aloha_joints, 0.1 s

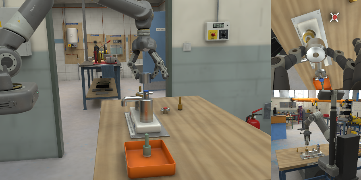R joints -31 32 -39 88 -1 78 -6, 648 31 211, 1 -1 -100, 88 -48 1, 47, tips 0 -37 176, 30 97 176, 0 34 178, -30 95 176. Torso joints 792. Camera 304 -1018 349, 27 95 -19, 96 -28 -3
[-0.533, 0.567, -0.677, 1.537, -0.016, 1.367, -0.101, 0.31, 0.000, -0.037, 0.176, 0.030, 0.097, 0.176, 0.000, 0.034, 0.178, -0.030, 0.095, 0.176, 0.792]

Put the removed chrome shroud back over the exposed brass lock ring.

[-0.546, 0.531, -0.641, 1.587, -0.039, 1.338, -0.195, 0.21, 0.000, -0.021, 0.172, 0.030, 0.098, 0.175, 0.000, 0.010, 0.171, -0.030, 0.096, 0.176, 0.792]
